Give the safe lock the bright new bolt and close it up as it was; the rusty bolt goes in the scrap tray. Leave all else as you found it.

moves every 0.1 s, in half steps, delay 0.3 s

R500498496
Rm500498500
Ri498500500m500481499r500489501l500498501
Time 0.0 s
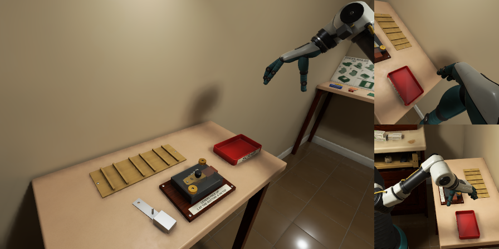C528 R586541408500600500410500544096t515488623i521606624m504606625r487607622l472604602e640535340

Ri496500500m500456485r500458494l502476507
Ri495500500m502445462r502437467l506446496
Rm502459456r503449447l507439468
Ri498500500m502482469r502476456l505461455
Rr501496479l501489465
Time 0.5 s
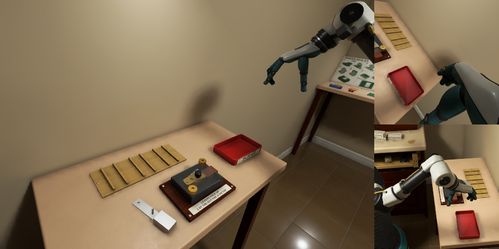C528 R586541408500600500410500544080t515488623i517606624m504561609r488563614l474577609e640535340

Rm500499494l500501484
Rt500501500i500499500m500500495r500501495
Rt500511501i500489501r500501496l501500497
Rt500514501i500488501
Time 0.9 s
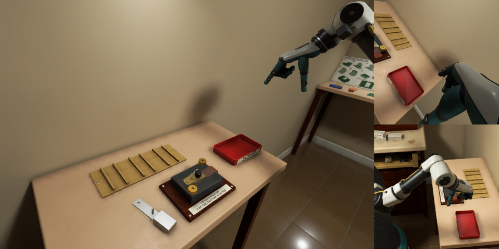C528 R586541408500600500410500544072t515488623i516605624m506544578r490539570l478539563e640535340

Rt500515501i500485501e504490498
Rt500513500i500486500l500500499
R500496496t500513500i500487500
Rt500513500i500488500
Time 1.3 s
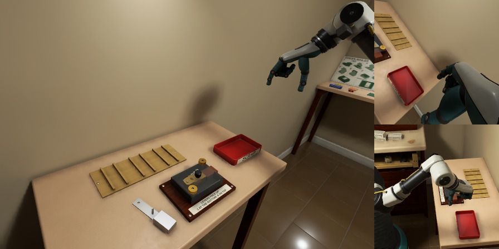C528 R586541408500600500410500543051t515501624i516592625m506544574r490540566l479539560e641535340

Rt500512500i500490500
Ri500495500
Rt500502500i500496500
R500496496t500502500i499498500
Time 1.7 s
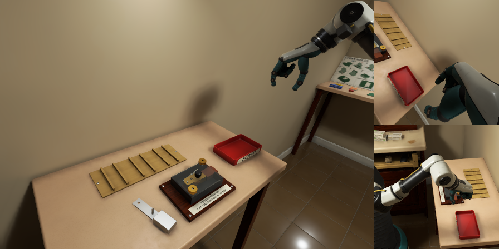C528 R586541408500600500410500544028t515517624i516576625m506544574r490540566l479539560e641533339

R503486495t500505499i500492499m500500499r500500499e503490499
R503474495t500501500i500499500m501500500r500501500e508468495
R503458495i500501500m500500501r500501500e515440490
R503450495502500501500m500500501r500500501e520414486
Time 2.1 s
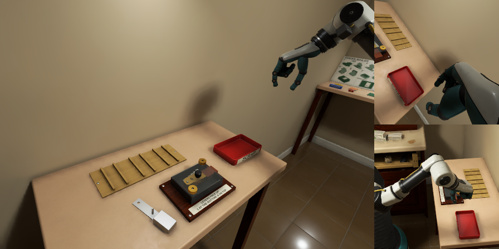C528 R586541408500600500410500544021t515521624i515571625m506544574r490540566l479539560e642532339

R503438495e518386478
R500444496e510396480
R499450497e504416486
R498462496e500444496
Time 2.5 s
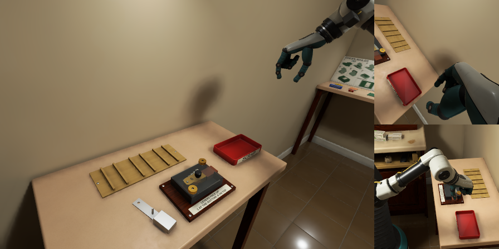C528 R587532408499600500410499543022t515521624i515572625m506543574r490540566l479539560e645517336

R499468497e503458499
R499466497e501456498
R499464497e499450497
R500460496e499448497
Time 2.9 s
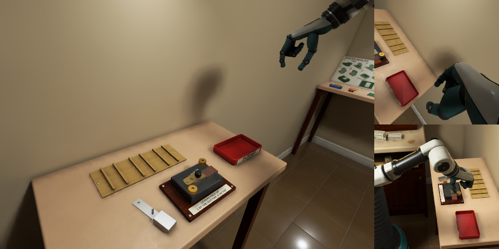C528 R587523408499600500410499544022t515521624i515572625m506543574r490540567l479539560e646503334

R499462495e499452497
R499464495e500456500
R498464496500500500500e498454499
R498462496e497450498
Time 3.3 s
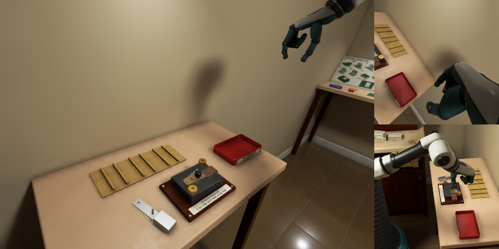C528 R587516408499600500410499543022t515521624i515572625m506543574r490540567l479539560e646494333

R499462497e497450498
R499464495e497456501
R499468495e501464503
R498466496e499462502
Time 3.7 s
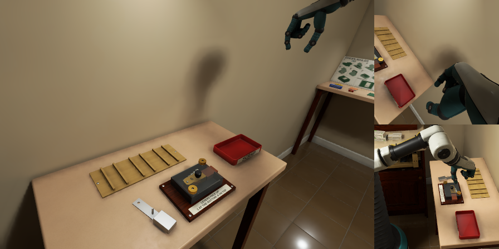C528 R587509408499600500410499543022t515521624i515572625m506543574r490540567l479539560e646484332

R499464497e497456501
R499464497e496454502
R499470495e501470505
R499482495e504488509
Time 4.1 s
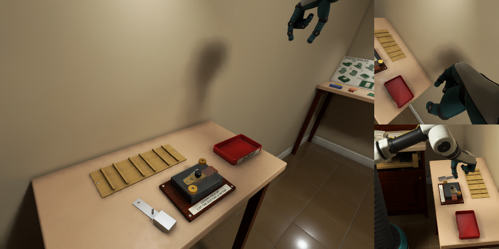C528 R587503408499600500410499543022t515521624i515572625m506543574r490540567l479539560e646476332

R499494495500500500500e503498507
Re500502504
hold
hold
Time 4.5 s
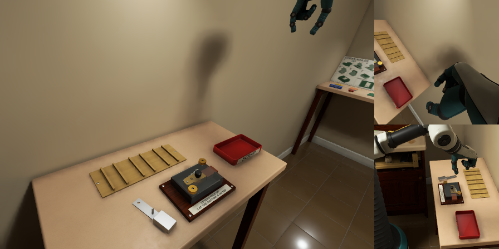C528 R587499408499600500410499543022t515521624i515572625m506543574r490540567l479539560e647473332

hold
B504499501
B513498502
B525497504
B535495506
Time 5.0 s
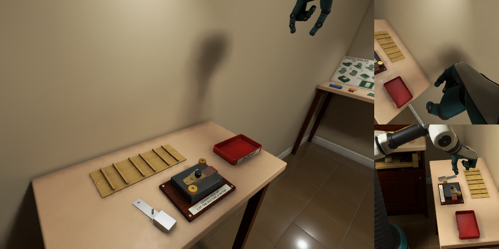C528 R587499408499600500410500543022t515521624i515572625m506543574r490540567l479539560e646473333

B542494508
B544494509
B541495508
B534495506
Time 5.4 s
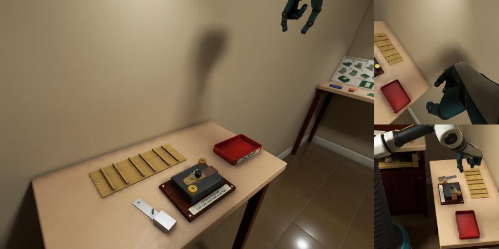C528 R576499413499600500409499542022t515521624i515572625m506543574r490540567l479539560e633472340

B524496504
B512498502
hold
hold
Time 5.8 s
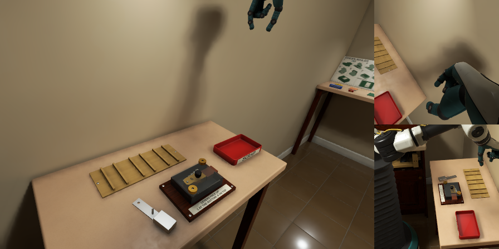C528 R556500423500600500408500540022t515521624i515572625m506543574r490540567l479539560e620473349

hold
hold
hold
hold
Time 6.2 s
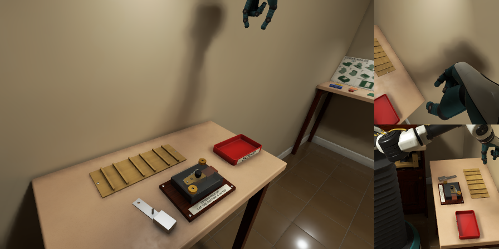C528 R556499423499600500408499540022t515521624i515572625m506543574r490540567l479539560e619473350

hold
hold
hold
hold
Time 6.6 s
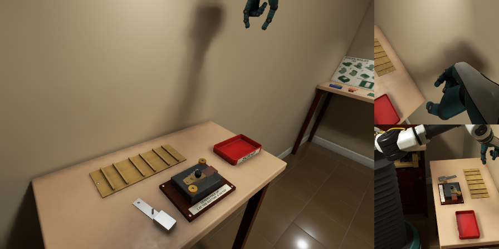C528 R556499424500600500408500540022t515521624i515572625m506543574r490540567l479539560e618473350

R500500496
R499510497499502497500
R499524497496502495500
R497540498495504492500
